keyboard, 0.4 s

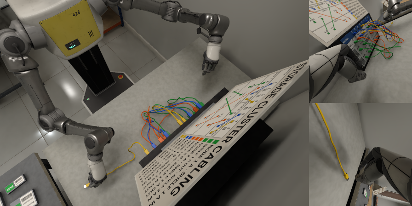R -306 858 -49, -58 71 -40, 57 0 -82, 8, tips 16 33 134, 17 68 136, 6 47 80, -11 43 71. L 263 749 496, -8 97 -24, 11 25 96, 14, tips 15 -29 134, 17 -71 136, 7 -47 80, -11 -43 71. Base. Camera 941, -1 93 38, 100 1 0

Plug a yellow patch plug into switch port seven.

R> a14 f10 s10 e4 x1 L> x1
